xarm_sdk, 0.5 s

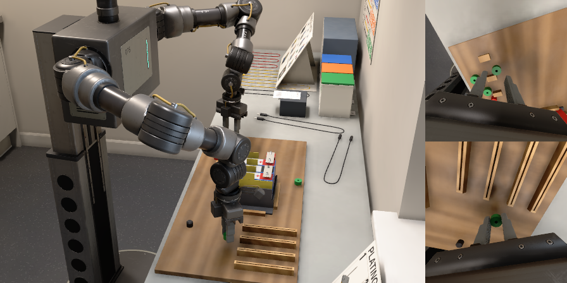R 497 -281 61, 0 0 -100, 57 -82 0, 23. L 357 297 77, 0 -1 -100, 92 -40 0, 38. Base. Camera 798 -1446 1009, -25 84 -48, 96 28 -1
right.set_servo_cartesian([496.8, -280.6, 61.4, 179.9, -0.2, 34.5])
right.set_gripper_position(181)
left.set_servo_cartesian([357.1, 296.7, 77.0, 179.8, 0.3, 66.2])
left.set_gripper_position(295)
base.move(0.0, 0.0, 0.0)

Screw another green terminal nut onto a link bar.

right.set_servo_cartesian([478.1, -191.5, 131.3, 180.2, 0.2, 87.1])
right.set_gripper_position(1)
left.set_servo_cartesian([357.0, 297.0, 76.9, 179.8, 0.3, 66.2])
